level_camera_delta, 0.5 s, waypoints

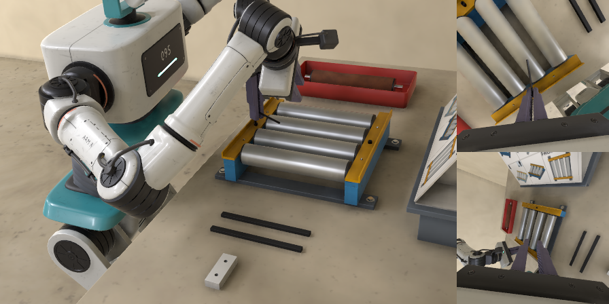R 91 454 981, 22 71 67, -22 71 -67, 22. L 21 643 1260, 0 100 0, -81 1 -59, 4. Base. Camera 755, -4 51 86, 100 8 0

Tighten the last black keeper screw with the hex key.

R500500500 L503499507500368500496 B500500500
